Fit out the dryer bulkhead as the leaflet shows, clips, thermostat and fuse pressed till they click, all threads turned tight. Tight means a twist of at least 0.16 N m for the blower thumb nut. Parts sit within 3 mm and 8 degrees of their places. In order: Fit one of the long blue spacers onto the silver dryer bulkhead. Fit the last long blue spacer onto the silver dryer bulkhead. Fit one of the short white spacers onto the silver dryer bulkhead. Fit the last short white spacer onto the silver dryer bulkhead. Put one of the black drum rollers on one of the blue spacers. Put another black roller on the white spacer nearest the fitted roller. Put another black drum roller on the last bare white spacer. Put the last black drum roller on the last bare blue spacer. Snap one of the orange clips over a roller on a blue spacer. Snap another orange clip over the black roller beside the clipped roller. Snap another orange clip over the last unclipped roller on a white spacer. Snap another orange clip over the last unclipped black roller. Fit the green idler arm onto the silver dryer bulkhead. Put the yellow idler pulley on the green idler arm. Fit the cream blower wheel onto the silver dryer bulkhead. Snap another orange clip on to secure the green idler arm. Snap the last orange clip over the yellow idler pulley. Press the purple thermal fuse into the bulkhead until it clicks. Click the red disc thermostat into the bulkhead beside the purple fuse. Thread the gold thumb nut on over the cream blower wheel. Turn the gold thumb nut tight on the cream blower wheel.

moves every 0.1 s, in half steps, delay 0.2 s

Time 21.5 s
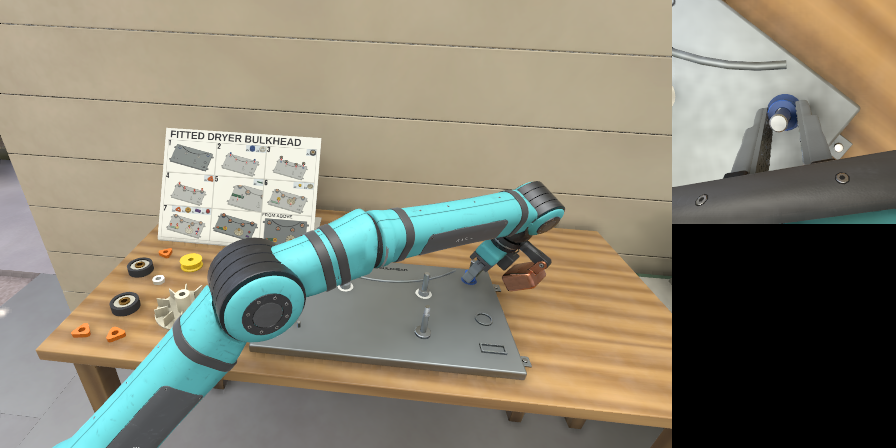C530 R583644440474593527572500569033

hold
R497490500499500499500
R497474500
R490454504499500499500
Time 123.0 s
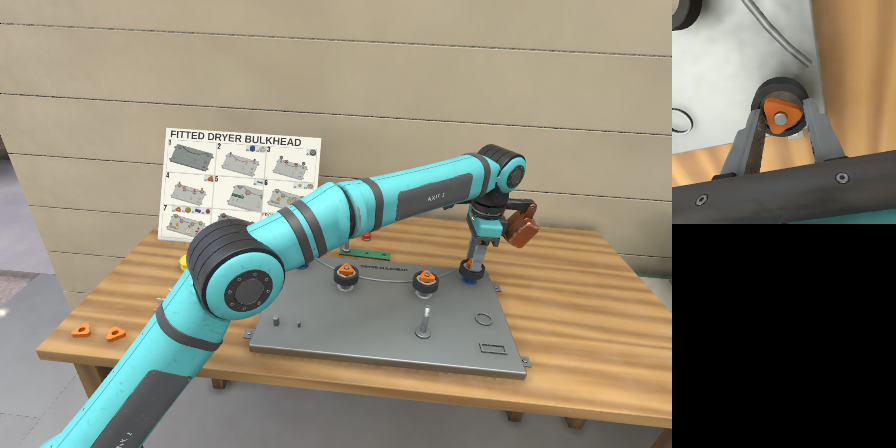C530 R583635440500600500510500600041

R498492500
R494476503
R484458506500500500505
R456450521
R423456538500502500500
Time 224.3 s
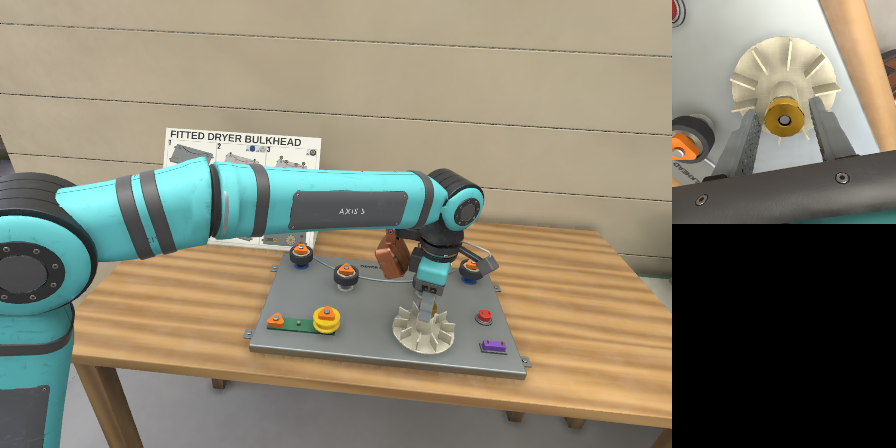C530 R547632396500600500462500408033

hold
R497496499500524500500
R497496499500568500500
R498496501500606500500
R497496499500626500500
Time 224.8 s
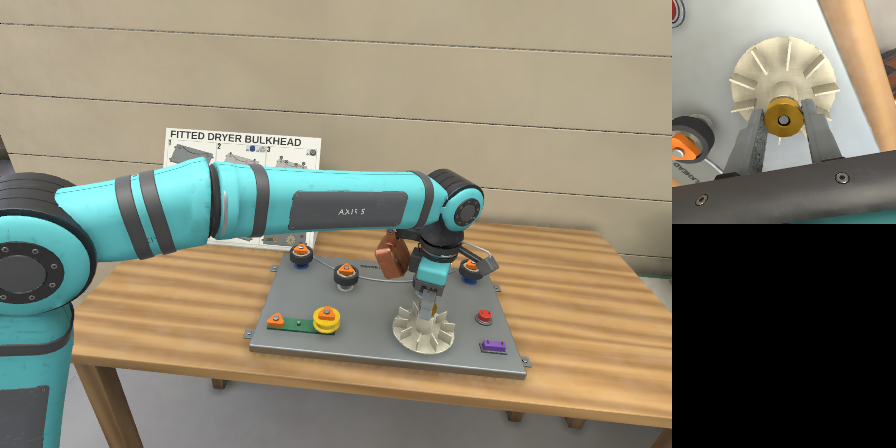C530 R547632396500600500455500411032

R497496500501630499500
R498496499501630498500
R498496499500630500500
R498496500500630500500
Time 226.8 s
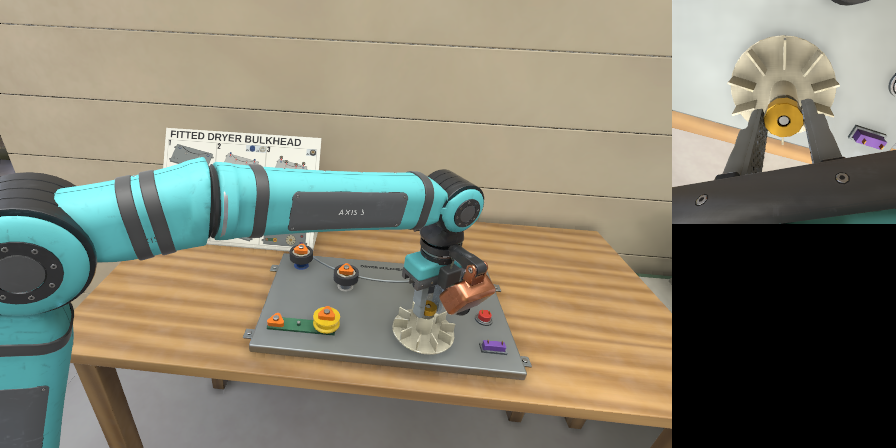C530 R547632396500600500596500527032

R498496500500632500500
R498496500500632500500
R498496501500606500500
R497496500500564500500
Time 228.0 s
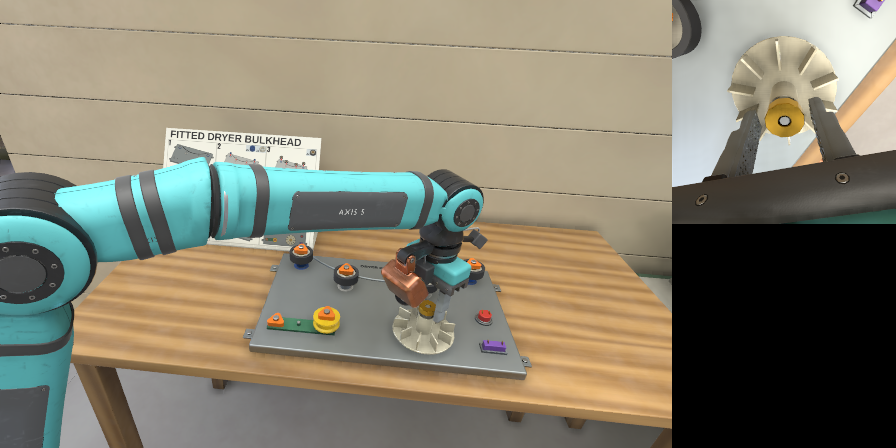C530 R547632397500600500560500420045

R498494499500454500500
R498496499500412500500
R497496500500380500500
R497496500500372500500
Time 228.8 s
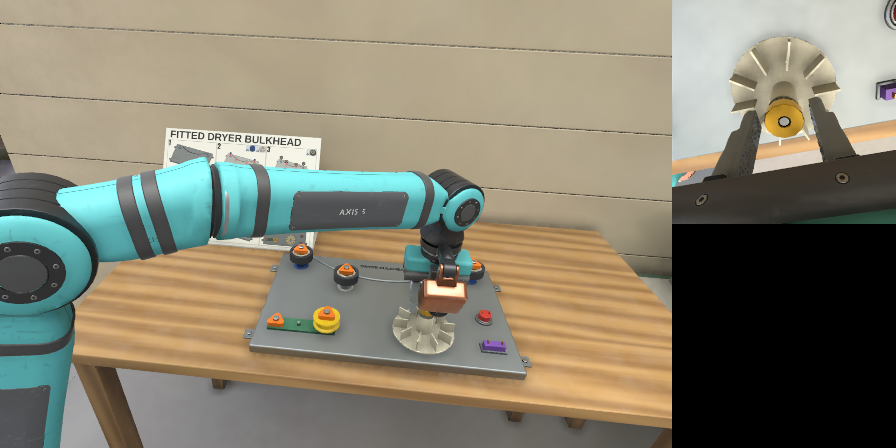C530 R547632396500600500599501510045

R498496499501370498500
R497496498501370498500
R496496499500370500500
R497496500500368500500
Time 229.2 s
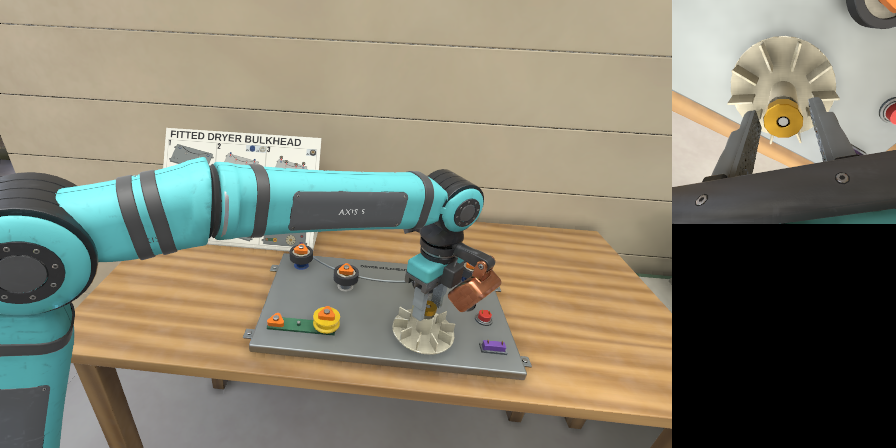C530 R547632396500600500553500585045

R498496501500370500500
R498496499500370500500
R498494498500370500500
R498494498500368500500
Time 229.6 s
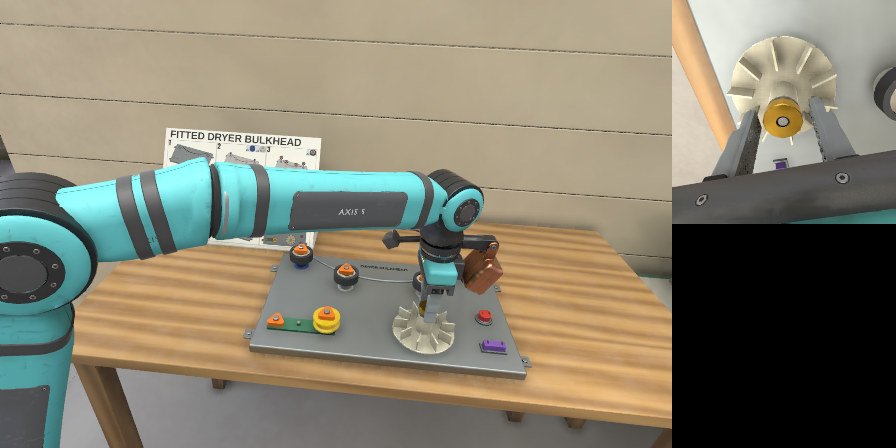C530 R547632397500600500485500599045

R498496499500370500500
R498496499500370500500
R497496500500370500500
R497496500500368500500
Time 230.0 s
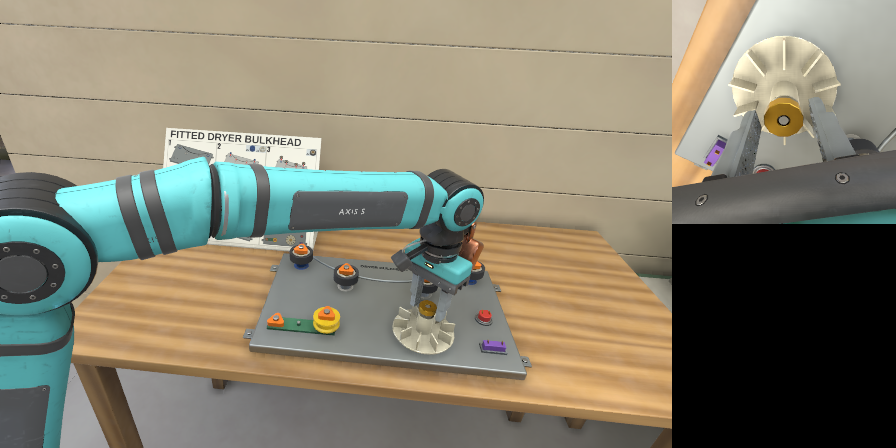C530 R547632396500600499419500558045

R497496499500368500500
R498496498500370500500
R498496498500370500500
R498496500500370500500
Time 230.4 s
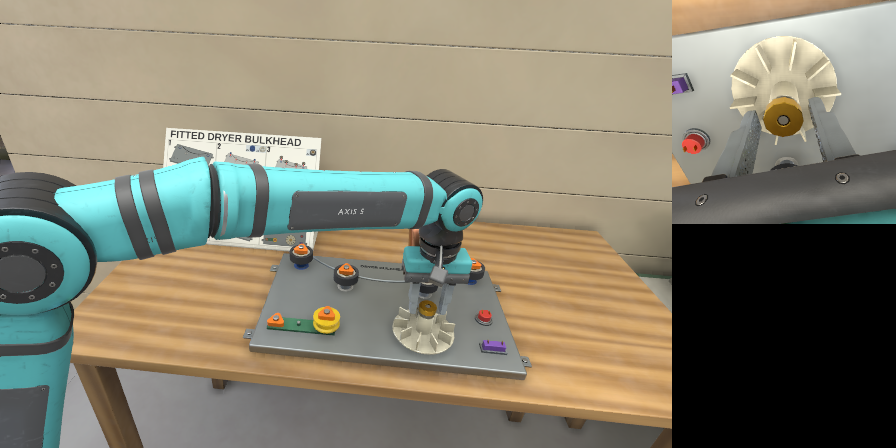C530 R547632396501600500402500481045

R498496499499370502500
R497496501499376502500
R497496500500414500500
R497496499500456500500
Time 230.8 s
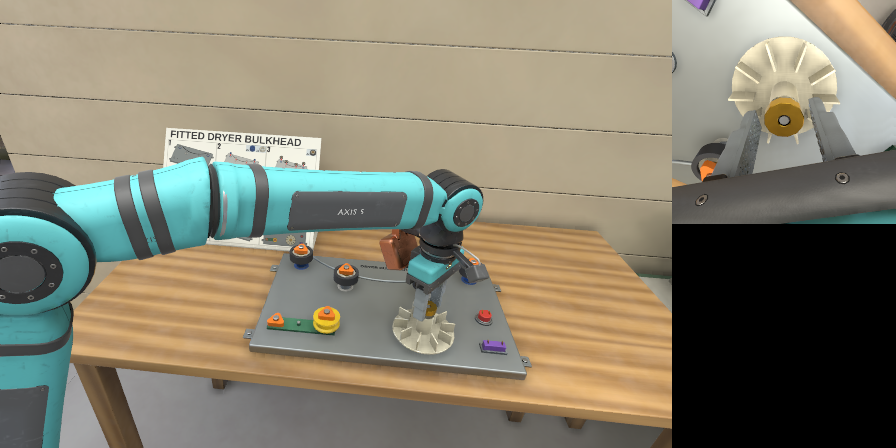C530 R547632396500600500445500417045

hold
hold
hold
R497496499500502500460
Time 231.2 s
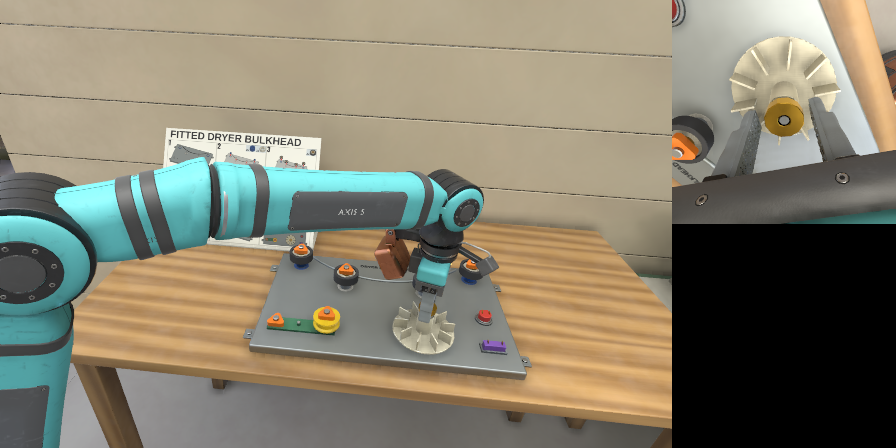C530 R547632396500600500462500407045

R497496499500502500460
R497496499500500500460
R497496499500500500490
R497496499500508500490
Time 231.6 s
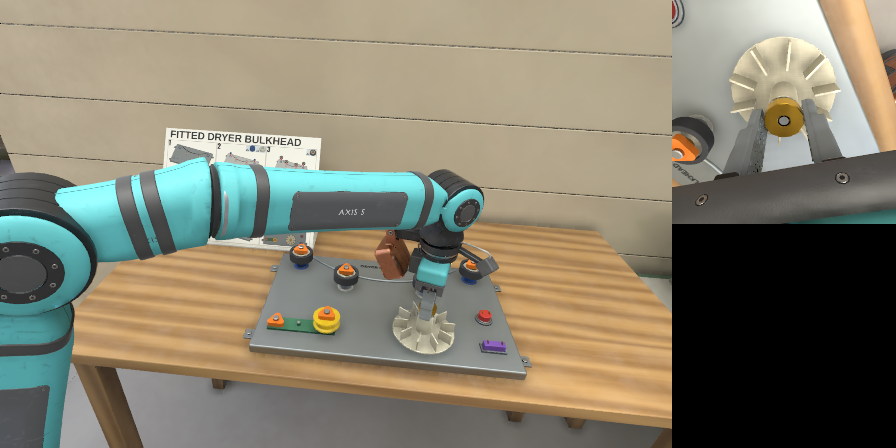C530 R547632396500600500461500408033

R497496499500544500490
R497496499500588500500
R497496499500618500500
R497496500502630499500
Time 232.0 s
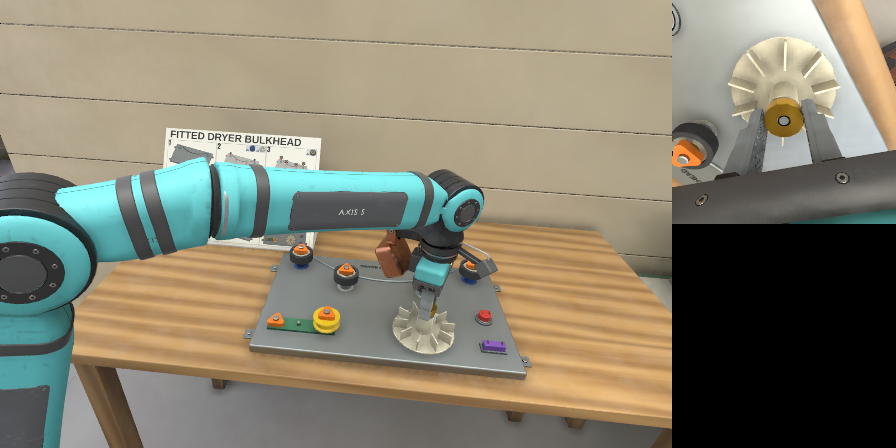C530 R547632396500600500441500419033

R497496500501630499500
R498496499500632500500
R498496499500630500500
R498496500500630500500
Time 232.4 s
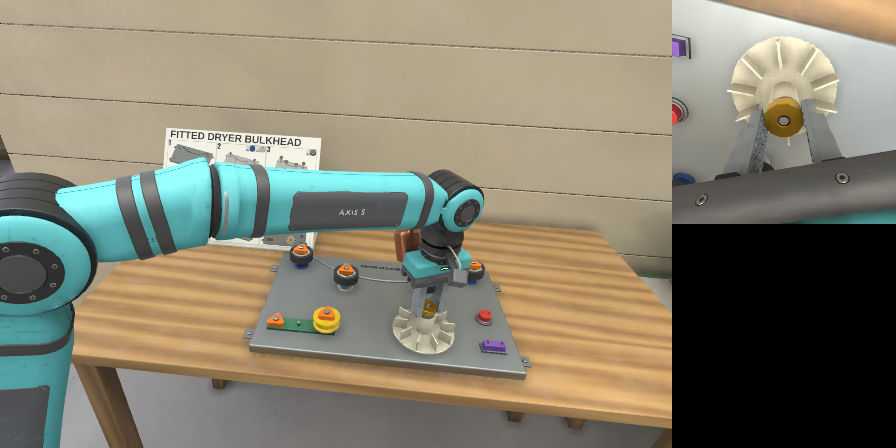C530 R547632396500600500401500485033

R498496500500630498500
R498496499499632498500
R497496499500632500500
R497496500500630500500
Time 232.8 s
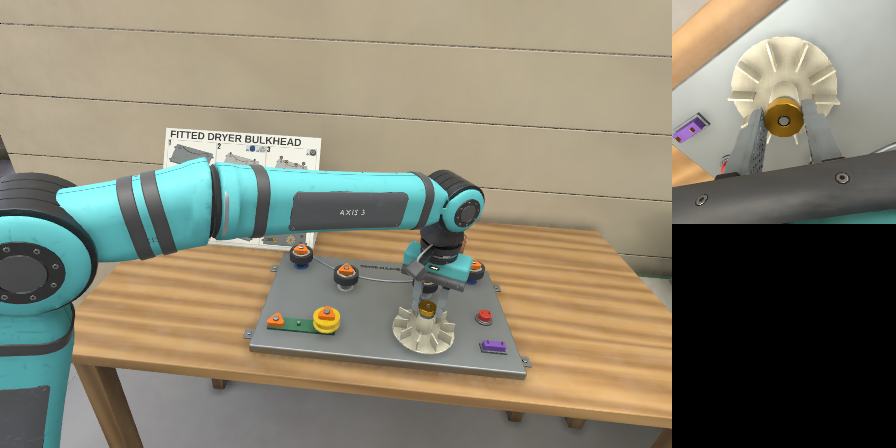C530 R547632396500600500421500561033

R497496500500630500500
R497496501500630500500
R496496499500632500500
R496496500500630500500
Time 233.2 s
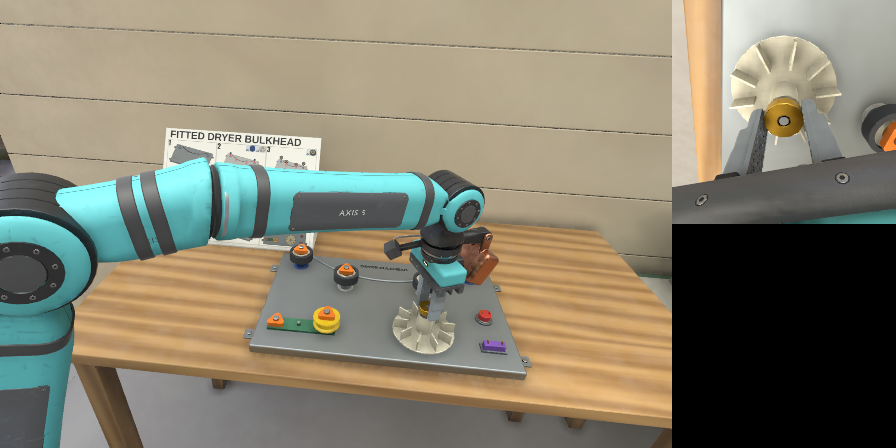C530 R547633396500600500489500599033

R496496500500630500500
R498496501500630500500
R497496499500632500500
R497496500500632500500
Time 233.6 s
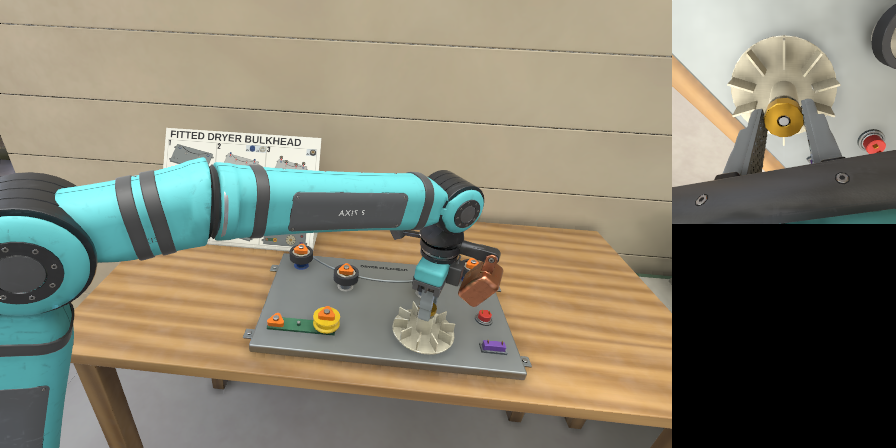C530 R547633396500600500564500577033

R497496500500632500500
R497496501500630500500
R498496501500630500500
R498496500500630500500
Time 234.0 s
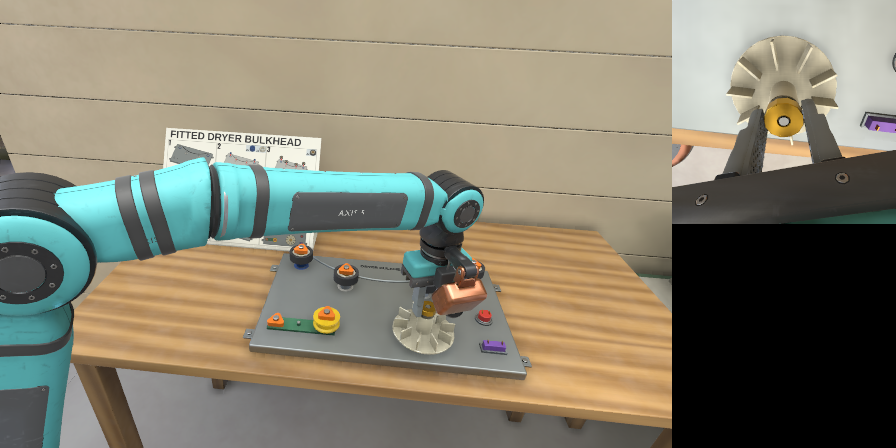C530 R547633396500600500600500506033

R498496500500630500500
R498496501500624500500
R498496501500586500500
R497496500500544500500
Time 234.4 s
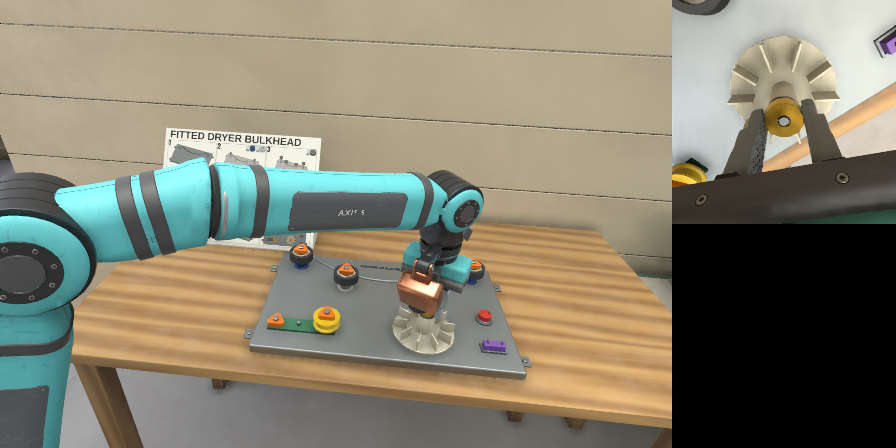C530 R547633396500600500575500433033

hold
hold
hold
R497496500500500500513
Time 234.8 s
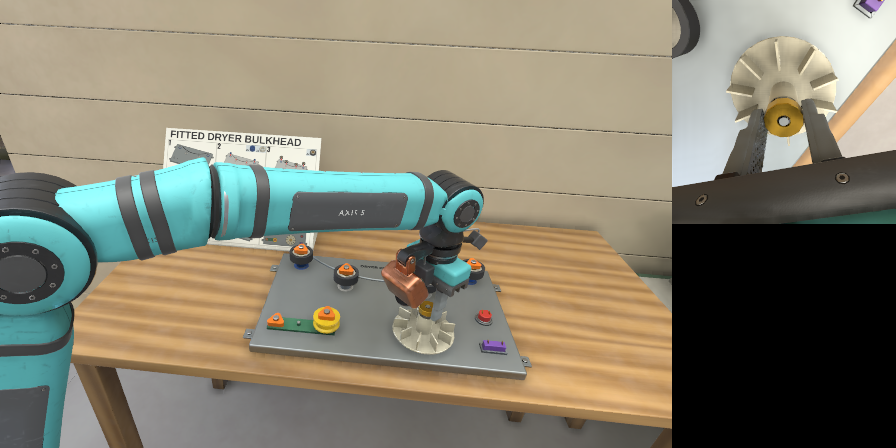C530 R547633396500600500560500420033

hold
hold
hold
R498494499500476500500
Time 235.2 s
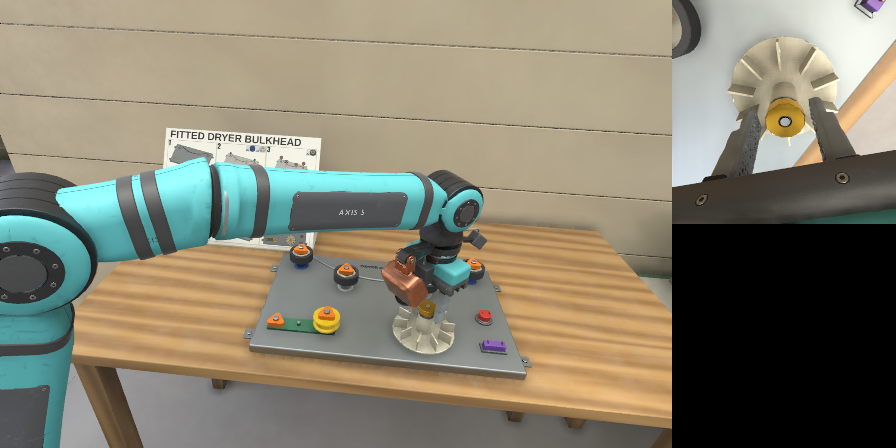C530 R547633397500600500560500420046

R498494499500432500500
R498496499500392500500
R497496500500374500500
R497496499500370500500
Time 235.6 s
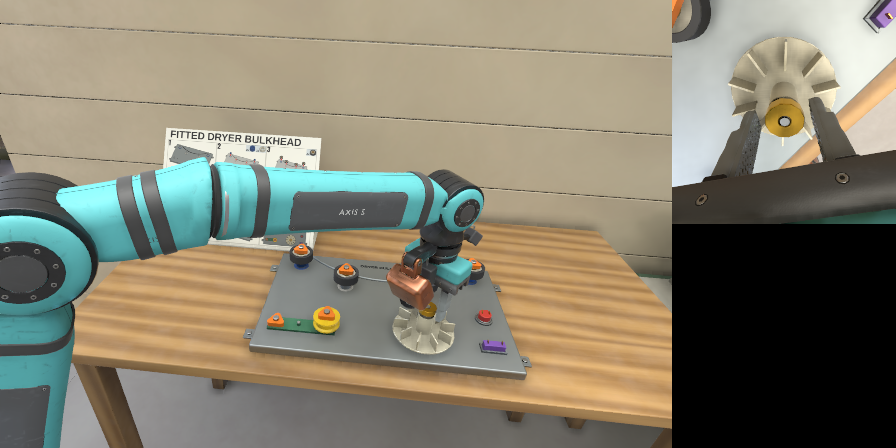C530 R547633396500600500583500444046

R497496499500370500500
R498496498500370500500
R498496498500370500500
R498496500500368498500
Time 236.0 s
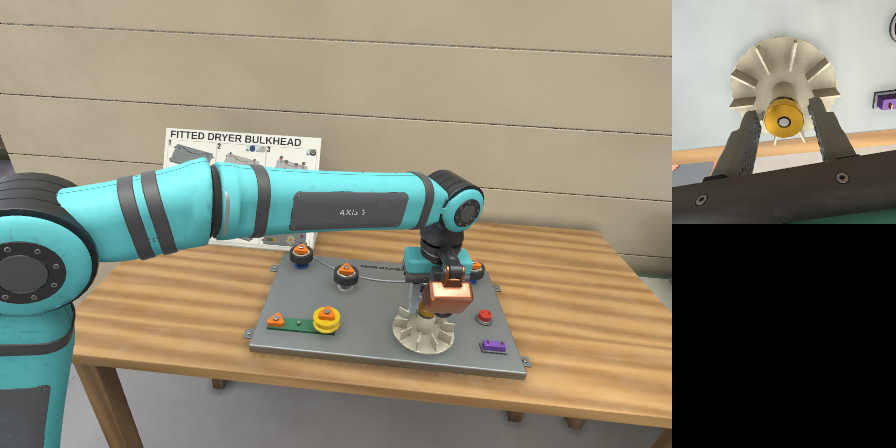C530 R547633396500600500598500520046

R498496499501368498500
R496496499501370498500
R496496498500370500500
R497496499500370500500
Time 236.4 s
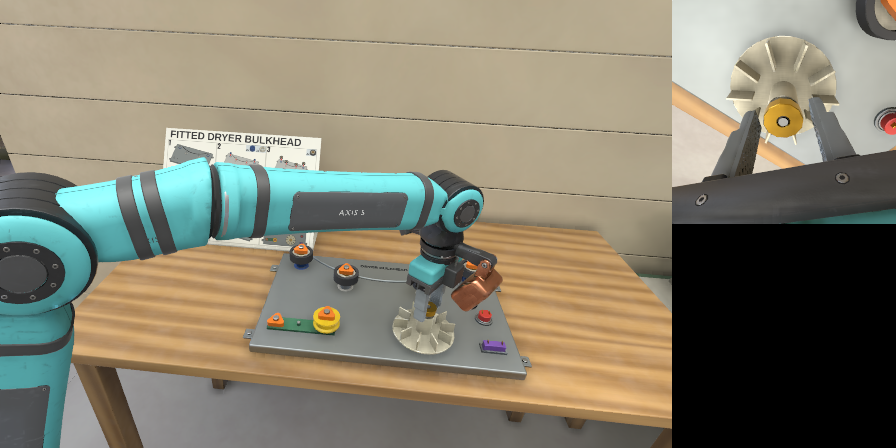C530 R547633396500600500553500585046

R497496499500370500500
R498496500500370500500
R498496500500370500500
R498494500500368500500
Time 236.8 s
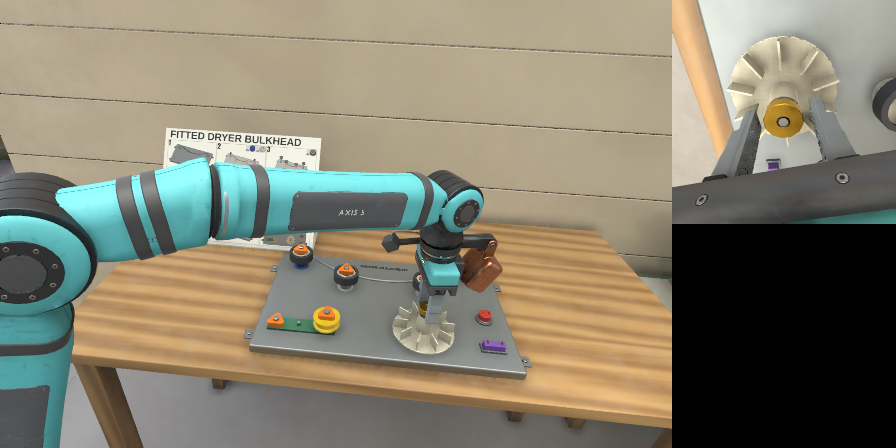C530 R547633396500600500476500597046

R498496499500368500500
R497496498500368500500
R499496498500370500500
R497496499500370500500
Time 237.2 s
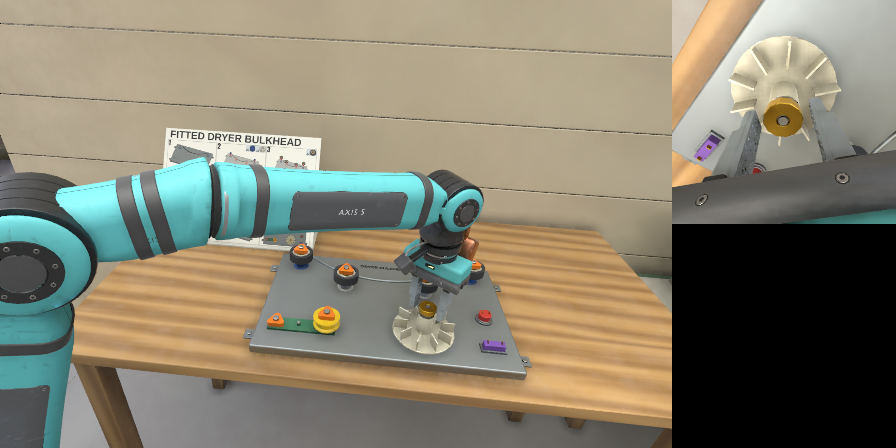C530 R547633397500600500413500549046

R497496499500370500500
R498496498500370500500
R498496500500370500500
R498496499500370500500
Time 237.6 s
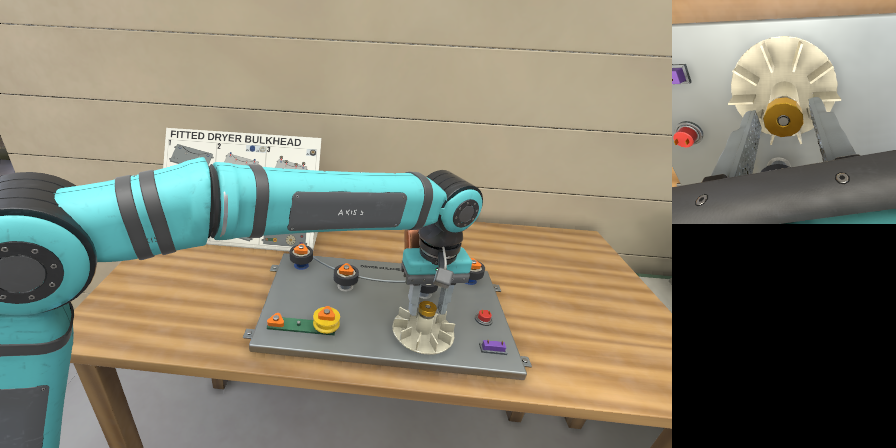C530 R547633396500600500404500471046

R497496501500370500500
R498496499499392502500
R497496500498436501500
R497496499
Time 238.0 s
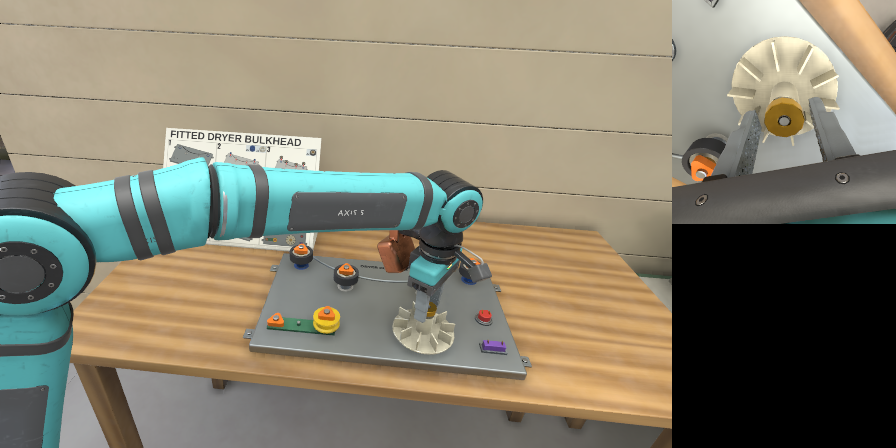C530 R547633396500600500452500412046

R497494499500496500500
hold
hold
hold
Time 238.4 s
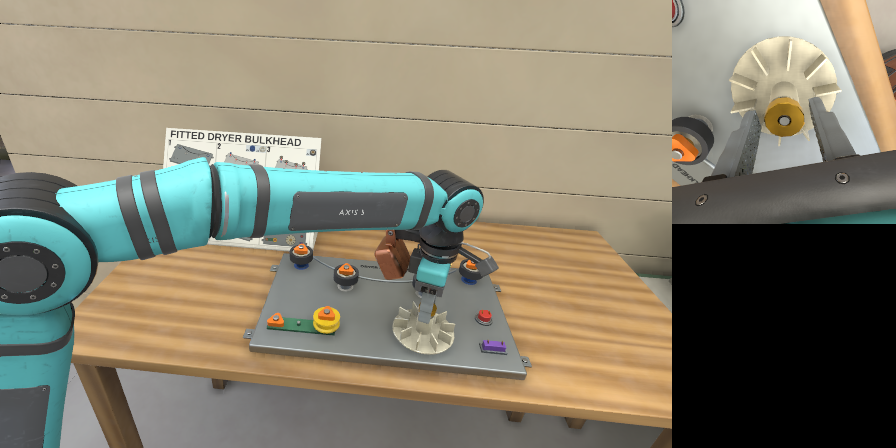C530 R547632396500600500462500408046

R497496499500500500460
R497496499500500500460
R497496499500500500462
hold
R497496499500524500500
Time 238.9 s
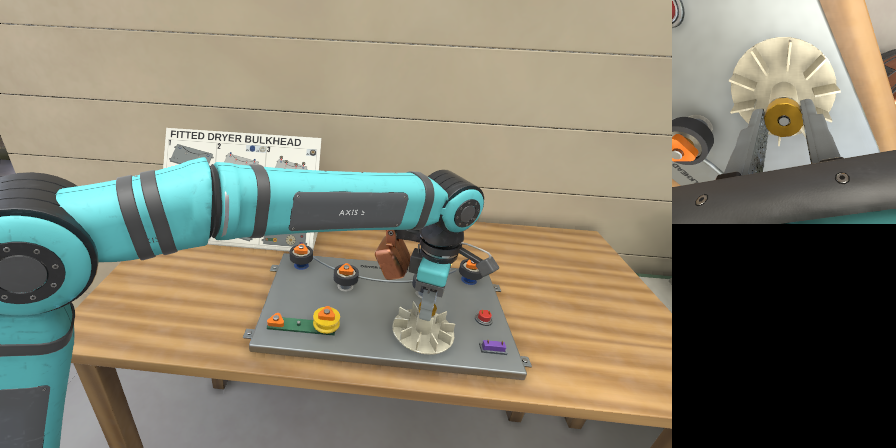C530 R547633396500600500462500408031

R497496499500568500500
R497496499500606500500
R497496499502626499500
R497496500501630499500
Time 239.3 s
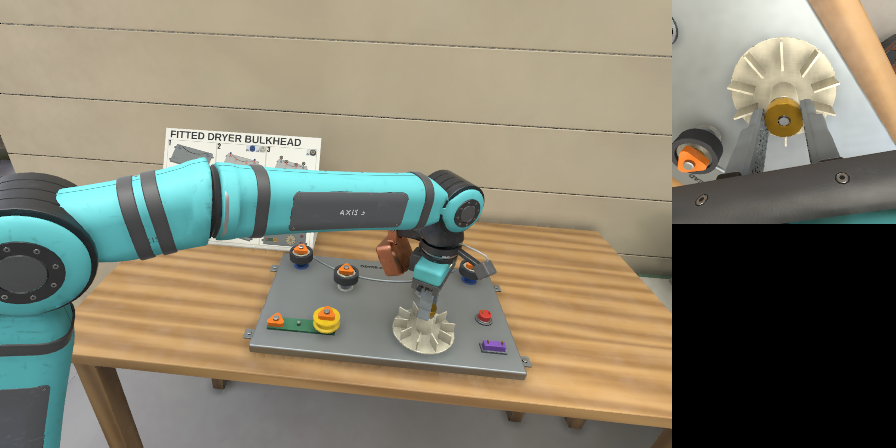C530 R547633396500600500434500425031

R497496500500632500500
R497496501500630500500
R498496500500630498500
R498496500500630498500
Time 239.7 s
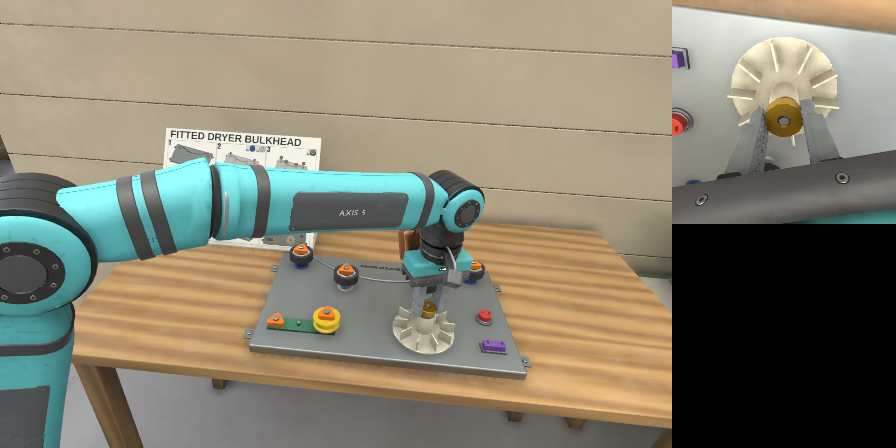C530 R547633396500600500400500496031

R498496500500632498500
R497496499500632500500
R497496499500630500500
R497496500500630500500
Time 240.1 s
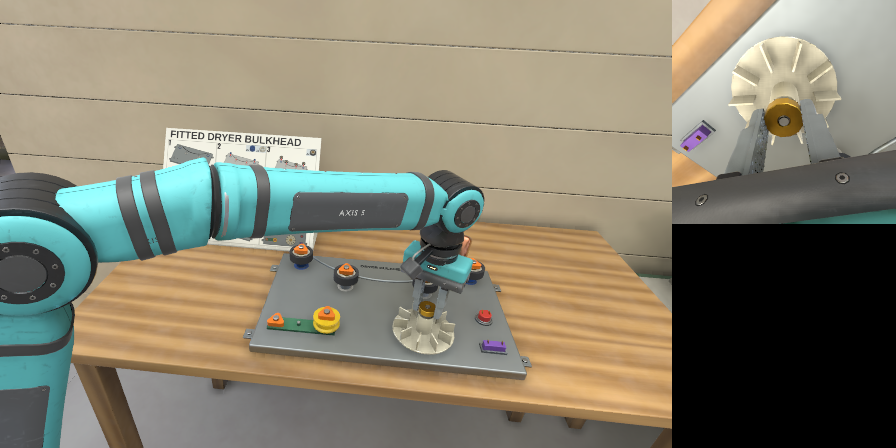C530 R547633396500600500435500576031

R497496500500630500500
R497496501500632500500
R498496500500632500500
R498496500500630500500
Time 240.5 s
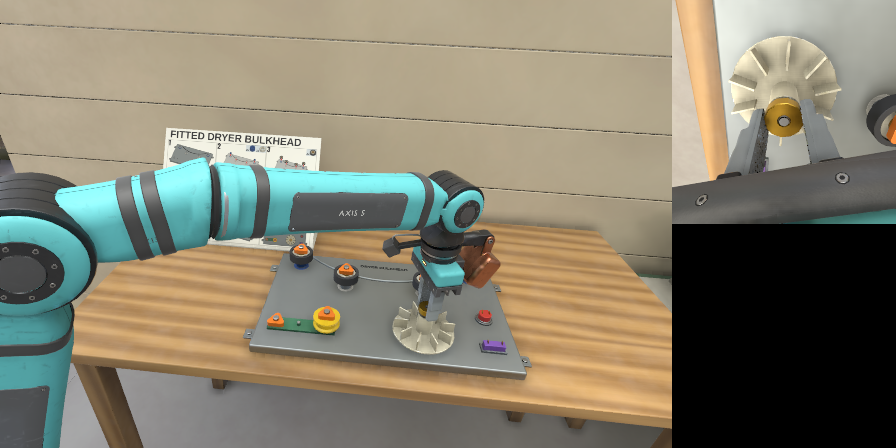C530 R547633396500600500499500600031

R498496500500630500500
R497496499500630500500
R497496499500632500500
R497496500500632500500
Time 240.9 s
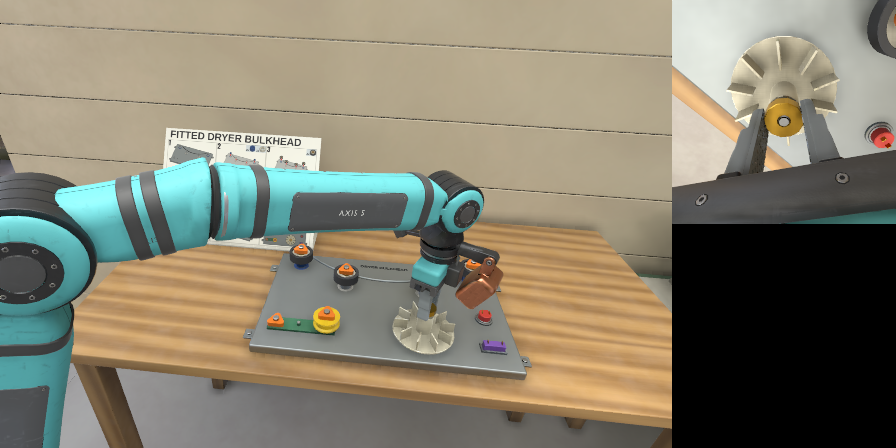C530 R547633396500600500572500570031

R497496501500630500500
R497496501500630500500
R498496500500630500500
R498496500500632500500
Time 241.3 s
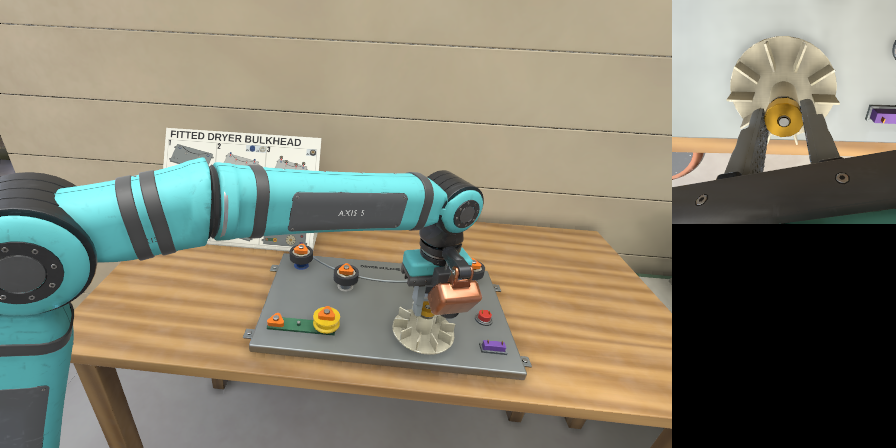C530 R547633396500600500600500497031

R498496500500632500500
R497496499500606500500
R497496500500564500500
hold
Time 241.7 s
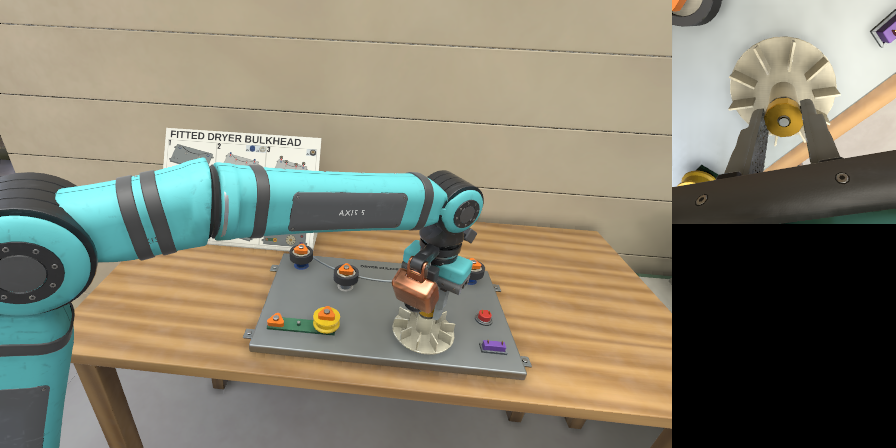C530 R547633396500600500569500427031

hold
hold
R497496500500500500515
hold
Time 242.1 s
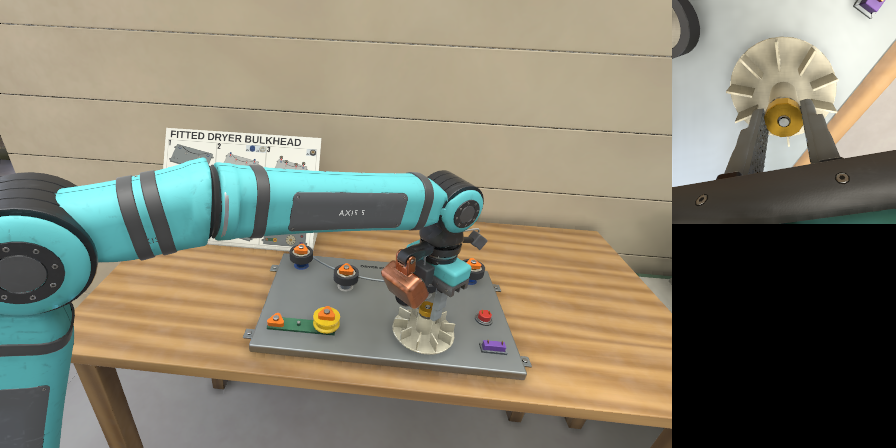C530 R547633396500600500560500420031

hold
hold
R498496499500492500500
R498496499500454500500
R498496499500412500500
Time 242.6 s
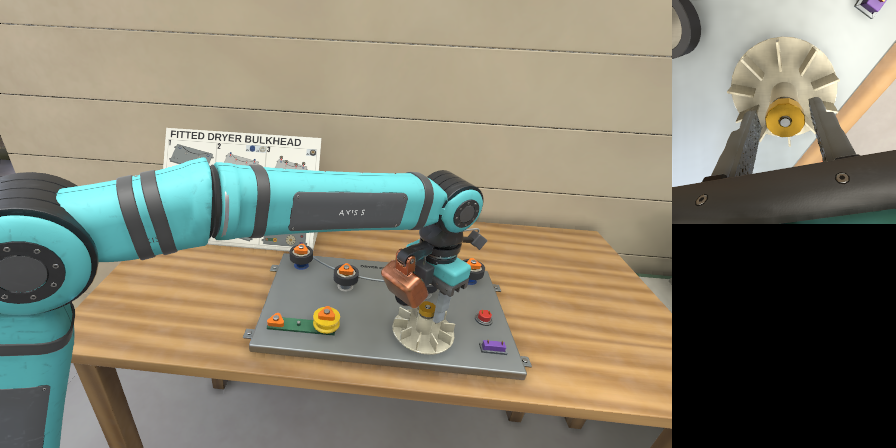C530 R547633397500600500561500421046

R497496497500382500500
R497496500500372500500
R497496499500370500500
R498496501500368500500
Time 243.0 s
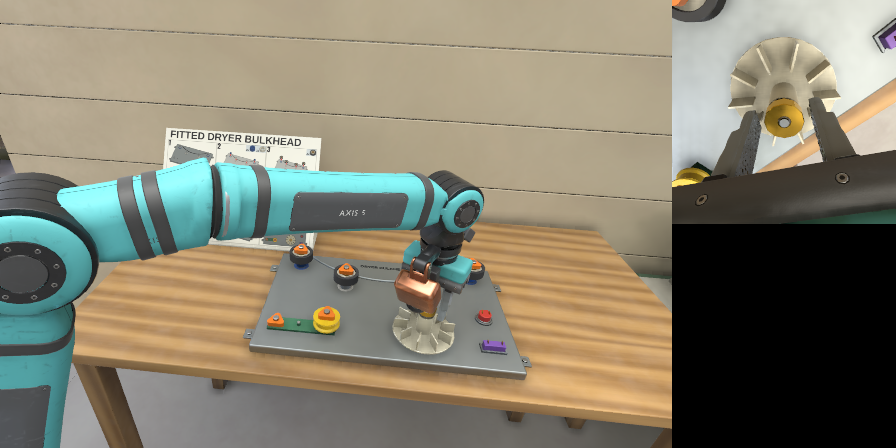C530 R547633396500600500592500461046

R498496498500368500500
R496496500500368500500
R496496499501370498500
R496496500501370498500
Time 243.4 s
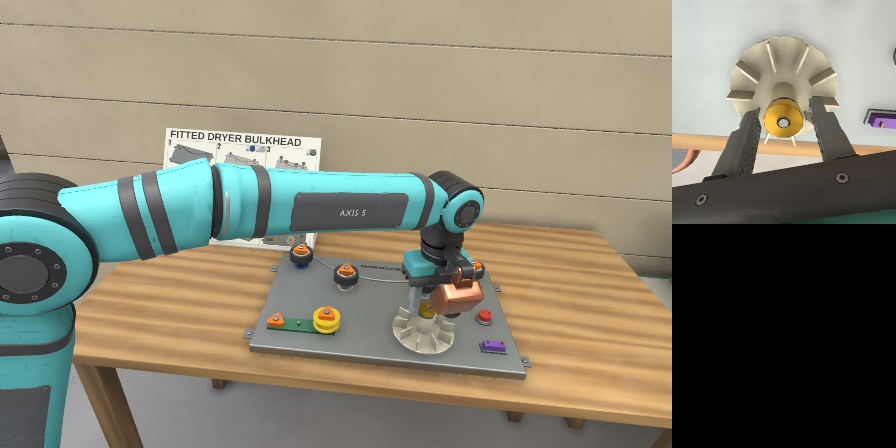C530 R547633396500600500592501540046

R498496499501370498500
R499496498500370500500
R499496498500370500500
R498496499500370500500
